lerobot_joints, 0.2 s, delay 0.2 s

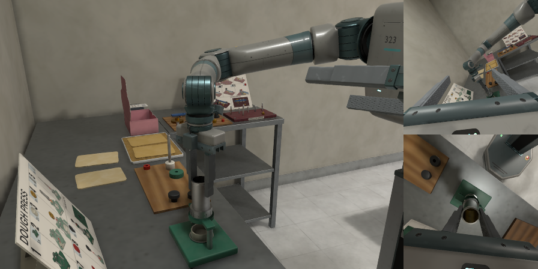R joints 77 33 -87 98 79 -88 40, 615 -152 173, 0 0 -100, -42 91 0, 48. L joints 24 28 12 132 -79 77 -45, 489 152 477, 28 -96 -7, -87 -22 -44, 128. Torso joints 837. Base. Camera 885 560 583, -34 -88 -33, -93 36 -1
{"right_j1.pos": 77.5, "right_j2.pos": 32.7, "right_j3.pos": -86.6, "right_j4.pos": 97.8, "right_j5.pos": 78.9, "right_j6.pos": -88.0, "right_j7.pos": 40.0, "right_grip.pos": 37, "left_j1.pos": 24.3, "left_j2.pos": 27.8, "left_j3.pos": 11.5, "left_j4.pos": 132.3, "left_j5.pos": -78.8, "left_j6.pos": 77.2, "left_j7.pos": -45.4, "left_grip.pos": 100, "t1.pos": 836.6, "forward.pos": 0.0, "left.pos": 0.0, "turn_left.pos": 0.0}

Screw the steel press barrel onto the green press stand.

{"right_j1.pos": 74.9, "right_j2.pos": 32.4, "right_j3.pos": -82.8, "right_j4.pos": 98.2, "right_j5.pos": 76.6, "right_j6.pos": -90.8, "right_j7.pos": 97.9, "right_grip.pos": 29, "left_j1.pos": 24.3, "left_j2.pos": 27.9, "left_j3.pos": 11.5, "left_j4.pos": 132.3, "left_j5.pos": -78.8, "left_j6.pos": 77.2, "left_j7.pos": -45.3, "left_grip.pos": 100, "t1.pos": 836.2, "forward.pos": 0.0, "left.pos": 0.0, "turn_left.pos": 0.0}
